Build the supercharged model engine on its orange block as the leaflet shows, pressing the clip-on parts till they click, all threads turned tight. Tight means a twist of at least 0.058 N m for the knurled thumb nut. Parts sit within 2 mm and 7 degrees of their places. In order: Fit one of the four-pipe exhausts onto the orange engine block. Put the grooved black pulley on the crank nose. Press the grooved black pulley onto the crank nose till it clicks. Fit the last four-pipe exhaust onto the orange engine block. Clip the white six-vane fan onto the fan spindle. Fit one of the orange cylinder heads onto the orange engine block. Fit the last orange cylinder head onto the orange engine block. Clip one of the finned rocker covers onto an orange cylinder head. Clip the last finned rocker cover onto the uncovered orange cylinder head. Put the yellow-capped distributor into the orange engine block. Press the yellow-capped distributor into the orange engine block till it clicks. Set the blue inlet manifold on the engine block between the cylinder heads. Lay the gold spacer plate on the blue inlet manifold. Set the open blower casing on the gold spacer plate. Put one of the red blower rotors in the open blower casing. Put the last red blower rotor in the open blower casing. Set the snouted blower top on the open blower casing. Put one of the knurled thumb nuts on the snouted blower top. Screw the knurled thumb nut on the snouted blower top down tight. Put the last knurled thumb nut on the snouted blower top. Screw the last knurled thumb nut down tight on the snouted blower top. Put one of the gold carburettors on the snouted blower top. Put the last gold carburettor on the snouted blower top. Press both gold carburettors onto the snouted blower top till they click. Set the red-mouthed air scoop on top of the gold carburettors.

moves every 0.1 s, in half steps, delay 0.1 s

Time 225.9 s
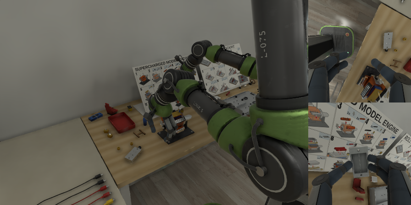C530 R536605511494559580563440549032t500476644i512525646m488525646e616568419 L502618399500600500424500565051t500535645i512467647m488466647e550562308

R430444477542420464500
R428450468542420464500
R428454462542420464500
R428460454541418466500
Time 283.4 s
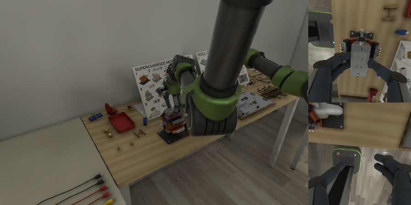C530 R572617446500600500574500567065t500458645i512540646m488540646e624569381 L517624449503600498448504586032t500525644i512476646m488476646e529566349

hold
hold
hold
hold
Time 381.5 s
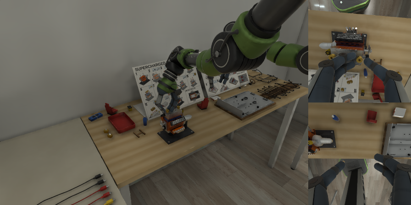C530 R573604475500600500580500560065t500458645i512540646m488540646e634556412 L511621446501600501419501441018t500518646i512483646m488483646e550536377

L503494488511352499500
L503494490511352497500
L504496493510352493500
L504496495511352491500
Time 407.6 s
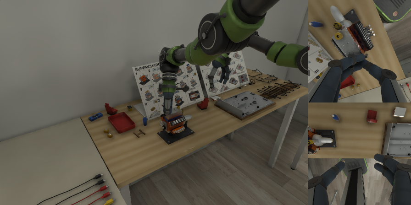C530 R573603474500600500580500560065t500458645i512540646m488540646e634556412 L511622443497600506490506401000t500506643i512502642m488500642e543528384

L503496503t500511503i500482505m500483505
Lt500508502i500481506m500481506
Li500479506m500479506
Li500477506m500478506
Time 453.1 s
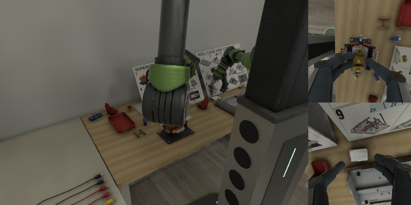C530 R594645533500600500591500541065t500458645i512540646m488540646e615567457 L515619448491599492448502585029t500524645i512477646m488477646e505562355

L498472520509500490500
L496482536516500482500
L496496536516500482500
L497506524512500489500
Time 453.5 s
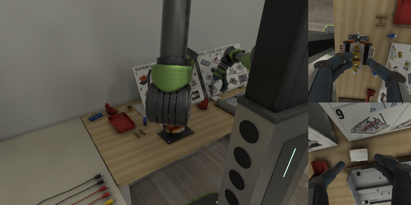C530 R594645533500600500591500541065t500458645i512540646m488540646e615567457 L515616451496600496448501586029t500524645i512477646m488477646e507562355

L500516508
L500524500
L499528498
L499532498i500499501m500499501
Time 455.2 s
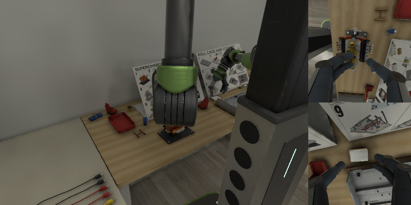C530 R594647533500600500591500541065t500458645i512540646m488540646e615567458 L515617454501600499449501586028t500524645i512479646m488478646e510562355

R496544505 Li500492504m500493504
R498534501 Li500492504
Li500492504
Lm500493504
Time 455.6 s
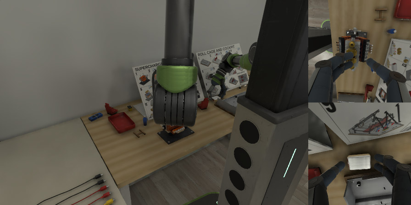C530 R593655533500600499591500542065t500458645i512540646m488540646e614566462 L515617454501600499449501586029t500524645i512478646m488478646e510562355

Li500492504
R500502500 Li500491504
R500502500500498500500 Lm500493504
hold
hold
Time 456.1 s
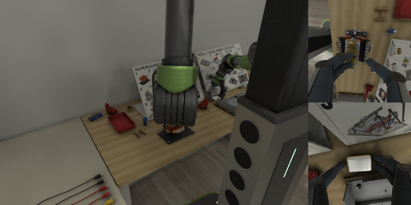C530 R593656533500600500591500542065t500458645i512540646m488540646e614566462 L515617454501600499449501586029t500524645i512478647m488478647e510562355

Lm500492503
Li500491503
hold
R499500504 Li500491503
R498502506
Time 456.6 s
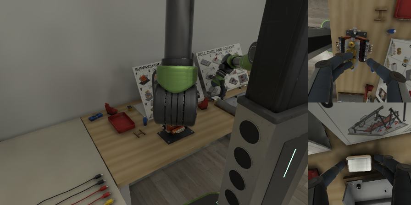C530 R593656533500600500591500542065t500458645i512540646m488540646e614566463 L515617454501600499449501586030t500524645i512477647m488477646e510562355

hold
Li500491504
hold
hold
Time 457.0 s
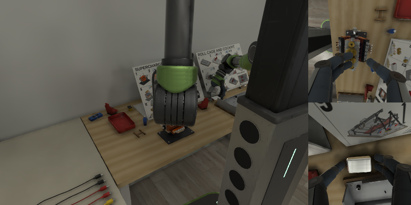C530 R593656534500600500591500542065t500458645i512540646m488540646e614565463 L515617454501600499449501586030t500524645i512477646m488477646e510562355

Rt500508500i500492500m500492500
Rt500512500i500488500m500488500
Rt500508500i500493500m500493500 Lm500493504
Rt500507499i500494499m500494499 Li500490504
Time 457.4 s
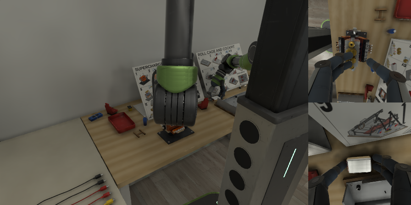C530 R593656534500600500591500542053t500465645i512534646m488534646e614565463 L515617454501600499449501586030t500524645i512477646m488477646e510562355

Rt500518495i500487497m500486497
Rt500529490i500478494m500478494
R500492500t500531488i500476493m500476493 L499528496i500490503
R500474500i500474493m500474493 L499518496
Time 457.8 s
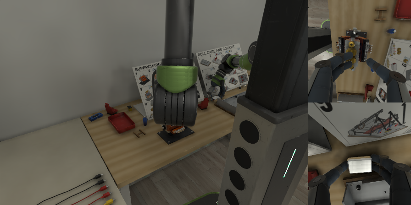C530 R593656534500600500591500542046t500469644i512532646m488532646e614565463 L515617454501600499449501586030t500524645i512477647m488477647e510562355

R486454498501500498500t500529490 L499508496
R460436493501498496500 L499500496
R427428481502498492500 L496482499502494499500
R391428466503496488500 L484456506502486492500m500494502
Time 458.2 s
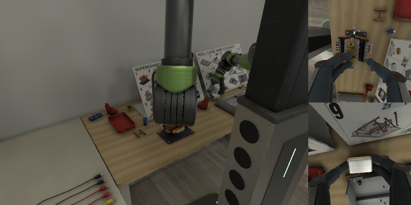C530 R591651534501600500591499542046t500469644i512532646m488532646e614566460 L515616454501600499449501586032t500524645i512475648m488476648e510562355

R367432450503494488500 L466430517503476484500i500504499
R354436436503494488500 L443418529503466476500i500508497m500504497
R354440424505494491500 L425420536505458468500m500506497
R356442414504496493500t500528491i500475493m500475493 L410422538508456467500i500504498
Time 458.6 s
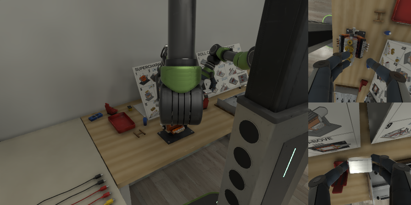C530 R571639527508600502589492545045t500469644i512532646m488532646e610568453 L510607457509600501438505578033t500524645i512474648m488473648e517564359

R364442404505496497500 L397420532512456466500
R370440395 L387416521515460469500i500501500
R378440383504496501500 L378414510519464472500
R386440377 L374414496521468477500
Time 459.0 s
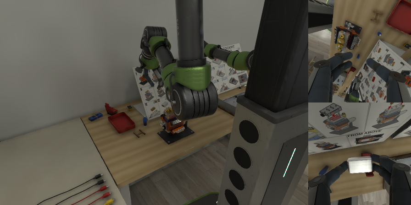C530 R552631515511599505588488546046t500469644i512532646m488532646e608568448 L497596462525596509425513565031t500524645i512476646m488476647e524566368

R395442369501496504500 L367416486526470483500
R404442364498498506500 L364420473530470490500
R413444356498498508500 L359424461534472497500
R423446350495496509500 L358430450538470505500
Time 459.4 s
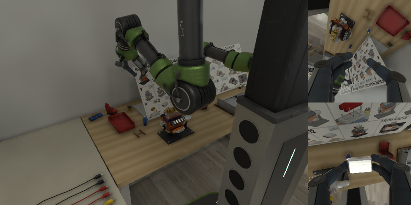C530 R535622496510599506587488548046t500469644i512532646m488532646e609569443 L477583462533591526417515553030t500524645i512477647m488476647e525568381

R433450345495496511500 L359436442540470512500
R442452341493496510500 L365444433539468516500
R452460344493496510500 L378448431536470519500
R462472353491496510500 L401454433530472517500
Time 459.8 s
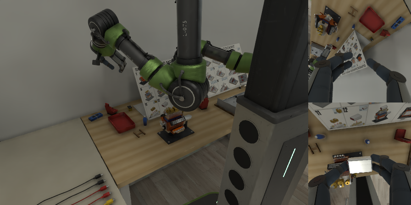C530 R523614472506600505587493549046t500469644i512532646m488532646e611569439 L455573455524584549409503541030t500524645i512477647m488476647e524569387

R473492379491496508500 L428462446523480515500
R485516416492498506500 L458476465514486510500
R493530452494498505500
R499526477
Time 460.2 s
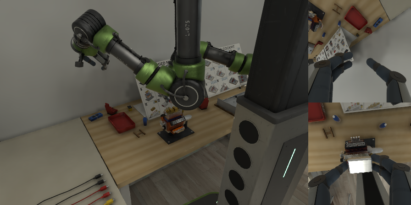C530 R517611452502600501586498551046t500469644i512532646m488532646e613569437 L441566446511577562405490529030t500524645i512477647m488476647e523569389

hold
hold
hold
hold
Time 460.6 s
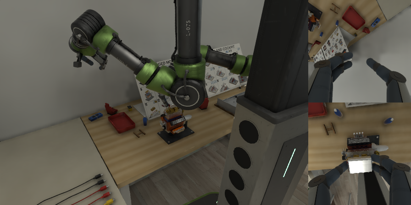C530 R517615450501600500586500552046t500469644i512532646m488532646e614569437 L440566446509577563405489528030t500524645i512477647m488476647e524569389

hold
hold
R504498499
R505498497 L504500499
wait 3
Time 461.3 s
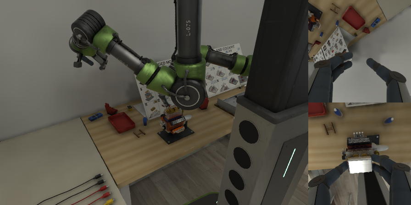C530 R517615449500600500585500552046t500469644i512532646m488532646e615569437 L440566446509577563405489528030t500524645i512477647m488476647e524569389

hold
R502502501499500498500
R502506501498498493500
R502508501
R502508501
R502506501
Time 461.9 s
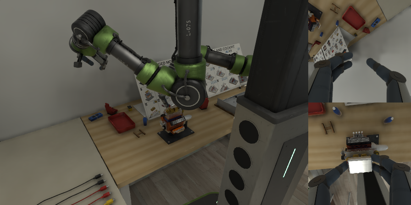C530 R517615450503600499585498552046t500469644i512532646m488532646e613569437 L440566446509577563405489528030t500524645i512477647m488476647e524569389

R502504501
R501502498
hold
R501502496
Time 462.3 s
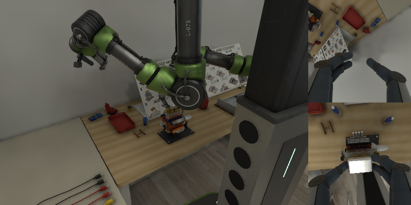C530 R517616450504600499585498553046t500469644i512532646m488532646e613569437 L440566446509577563405489528030t500524645i512477647m488476647e524569389

Rt500527492
R503500497
R505502497
R504504499
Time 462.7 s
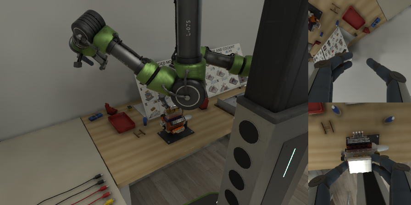C530 R517617450504600499585498553046t500469644i512532646m488531646e613569437 L440566446509577563405489528030t500524645i512477647m488476647e524569389

R504508499
hold
hold
R502502499i500477493
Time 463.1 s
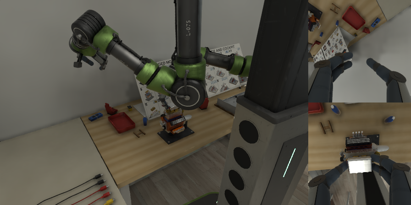C530 R517618450503600499585498553046t500469644i512531646m488531646e613569437 L440566446509577563405489528030t500524645i512477647m488476647e524569389

Rt500527492m500476493
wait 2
Rt500514497i500488497m500488497
Rt500501500i500499500m500499500
Rt500499500i500501500m500501500
Rt500498500i500502500m500502500
Rt500497500i500503500m500503500
Rt500494500i500506500m500506500
Rt500494500i500505500
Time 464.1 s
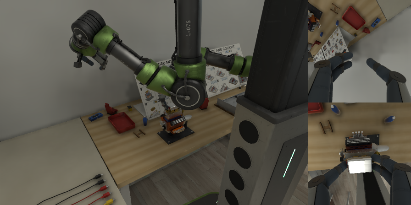C530 R517618450504600499585498553052t500465645i512534646m488534646e613569437 L440566446509577563405489528030t500524645i512477647m488476647e524569389

hold
Rt500498501
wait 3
R502490499
R502474499
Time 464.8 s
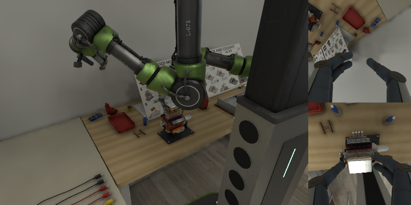C530 R517618450504600499585498553062t500459646i512539646m488539646e613569437 L440566446509577563405489528030t500524645i512477647m488476647e524569389

R504448493
R509420482
R521404463
R538398436
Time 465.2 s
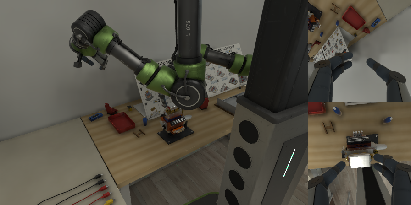C530 R517610448503600499585498553062t500459646i512539646m488539646e613569437 L440566446509577563405489528030t500524645i512477647m488476647e524569389

R547404424
R552414423
R544434442
R529460465498500499500
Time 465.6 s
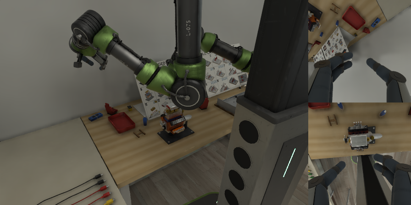C530 R523597439503600499585498553063t500459646i512539646m488539646e617569436 L440566446509577563405489528030t500524645i512477647m488476647e524569389

hold
R506494493 L502498501
hold
hold
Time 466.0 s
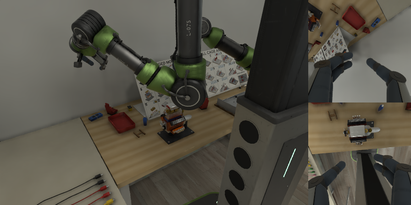C530 R526592435503600498585498553063t500459646i512539646m488539646e618569436 L440566446509577563405489528030t500524645i512477647m488476647e524569389

hold
hold
hold
hold
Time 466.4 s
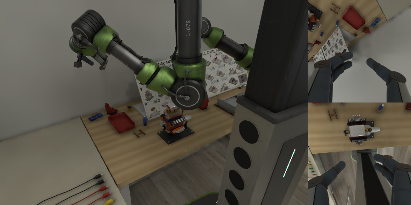C530 R526592435503600498585498553063t500459646i512539646m488539646e618569436 L440566446509577563405489528030t500524645i512477647m488476647e524569389

hold
hold
hold
hold
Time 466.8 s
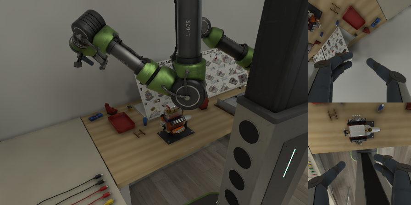C530 R526592435503600498585498553063t500459646i512539646m488539646e618569436 L440566446509577563405489528030t500524645i512477647m488476647e524569389

done
